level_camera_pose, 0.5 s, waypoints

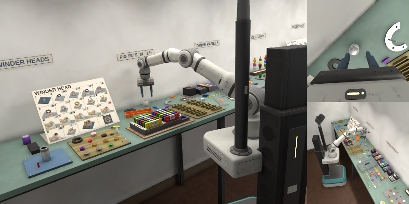R -80 432 1633, 0 100 8, 100 0 -1, 51. Base. Camera 509, -2 28 96, 100 8 0
R480608658500600508600500499051 B500500500

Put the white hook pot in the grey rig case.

R476618659500600509600500499051
